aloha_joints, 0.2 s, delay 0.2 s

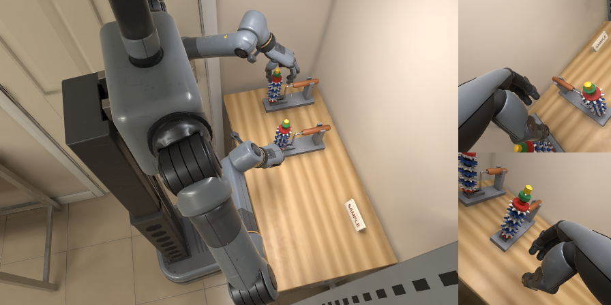R joints 12 52 -80 128 -17 -65 91, 331 -48 169, -2 15 -99, 99 11 -1, 34, tips 17 22 124, 26 72 125, 6 72 125, -13 40 66. L joints -3 36 -22 139 22 -81 20, 450 166 320, 1 0 -100, -92 38 0, 47, tips 17 -15 124, 26 -78 125, 6 -78 124, -13 -40 67. Torso joints 932. Base. Camera 72 -495 1129, 13 47 -87, 95 -30 -2
[-0.049, 0.623, -0.379, 2.425, 0.389, -1.419, 0.340, 0.49, 0.017, -0.015, 0.124, 0.026, -0.078, 0.125, 0.006, -0.078, 0.124, -0.013, -0.040, 0.067, 0.207, 0.906, -1.390, 2.233, -0.305, -1.142, 1.595, 0.35, 0.017, 0.022, 0.124, 0.026, 0.072, 0.125, 0.006, 0.072, 0.125, -0.013, 0.040, 0.066, 0.932, 0.000, 0.000, 0.000]

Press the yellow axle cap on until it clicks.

done
